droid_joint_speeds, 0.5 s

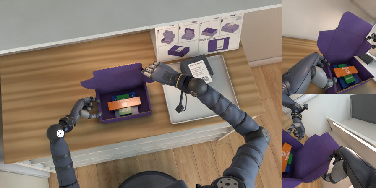R joints 41 46 -39 109 71 -32 -29, 599 -116 995, 59 33 -74, 31 75 58, 30, tips 13 15 125, 15 77 125, 6 44 74, -10 40 66, -21 39 60. L joints 13 15 2 102 62 -71 19, 543 129 878, -5 -83 -56, -100 7 -2, 29, tips 18 -17 124, 16 -77 126, 6 -44 74, -10 -40 66, -21 -39 59. Torso joints 664. Base. Camera 152 39 2115, 31 -9 -95, -25 -97 1

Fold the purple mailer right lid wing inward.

[-0.33, -0.27, 0.31, 0.19, -0.80, -0.15, 0.99, 0.70, 0.003, 0.000, 0.000, 0.000, 0.000, 0.000, 0.000, 0.000, 0.000, 0.000, 0.000, 0.000, 0.000, 0.000, 0.000, 0.00, 0.00, 0.00, 0.00, 0.00, 0.00, 0.00, 0.68, -0.007, 0.000, -0.001, 0.000, 0.000, 0.000, 0.000, 0.000, 0.000, 0.000, 0.000, 0.000, 0.000, 0.000, 0.000, 0.000, 0.000, 0.000, 0.000]
